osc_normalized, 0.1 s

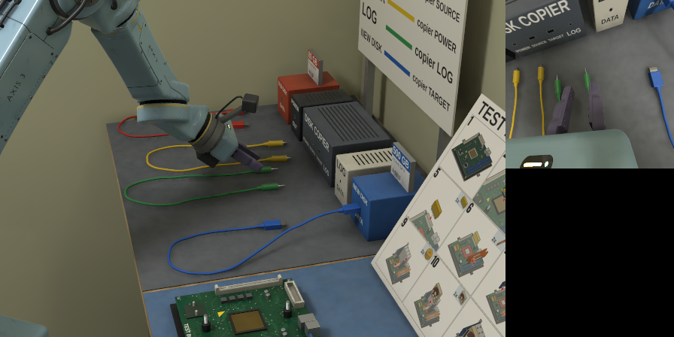R 586 -266 60, 38 -67 -64, -86 -50 1, 24. Camera -570 -725 723, 82 33 -47, 36 -93 -1

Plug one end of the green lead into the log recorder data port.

[-0.001, 0.005, -0.001, 0.000, 0.000, 0.000, 0.34]
